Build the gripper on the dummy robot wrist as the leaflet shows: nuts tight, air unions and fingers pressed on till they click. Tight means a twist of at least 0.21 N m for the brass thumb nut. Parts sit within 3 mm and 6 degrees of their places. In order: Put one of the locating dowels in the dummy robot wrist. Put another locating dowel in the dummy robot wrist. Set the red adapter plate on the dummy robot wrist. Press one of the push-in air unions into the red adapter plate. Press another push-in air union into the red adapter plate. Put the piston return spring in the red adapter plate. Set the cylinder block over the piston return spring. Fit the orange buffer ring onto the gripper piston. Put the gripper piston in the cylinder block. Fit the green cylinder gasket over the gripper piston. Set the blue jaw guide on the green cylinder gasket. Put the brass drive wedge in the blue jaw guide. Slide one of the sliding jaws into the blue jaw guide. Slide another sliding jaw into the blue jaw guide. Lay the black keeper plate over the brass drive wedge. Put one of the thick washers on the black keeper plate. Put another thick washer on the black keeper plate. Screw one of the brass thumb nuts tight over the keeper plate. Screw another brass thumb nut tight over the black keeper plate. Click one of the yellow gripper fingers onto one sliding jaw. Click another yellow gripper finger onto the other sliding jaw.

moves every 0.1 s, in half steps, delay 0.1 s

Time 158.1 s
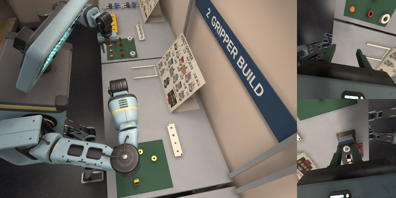C555 R479708373500600501401500483030e491658297 L449702485501600500598499517064e380658520

R502466496500498500500
R515458477500488500500
R528464453500478500511
R543488428500466500500e479494424
R552518411498456501500
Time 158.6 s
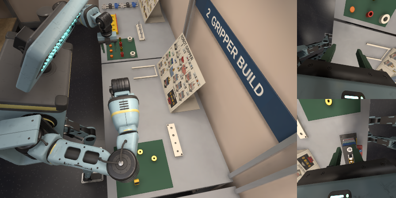C555 R483700366500600501404501472040e490655291 L449702485501600500598499517064e380658520

R549552411498456501500
R542576422499462498500
R539586428499464498500
R538588431498464501500
R536584435498468501500
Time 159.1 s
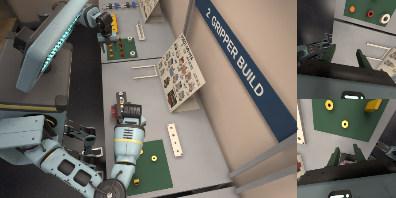C555 R496717344500600500421500438041e481663270 L449702485501600500598499517064e380658520

R532574444499472498500
R522558459499480498500e480514474
R514542476500488500500e489504486
R507522489500494500500e494504494
hold
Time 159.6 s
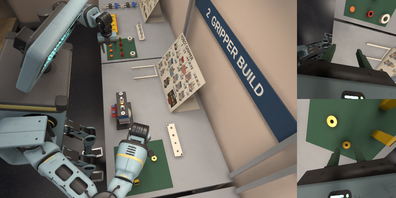C555 R502733332500600499435500424041e475669262 L449702485501600500598499517064e380658520

hold
hold
R500510500
R500522500502500499500
R498526501
R500522500
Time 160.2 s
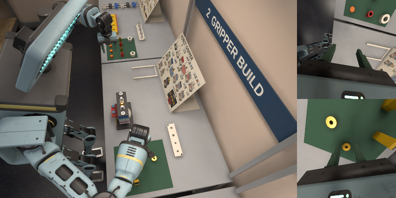C555 R502736332500600500435500424041e474671261 L449702485501600500598499517064e380657520

R500514500
R500506500
hold
R500500500500500500460
hold
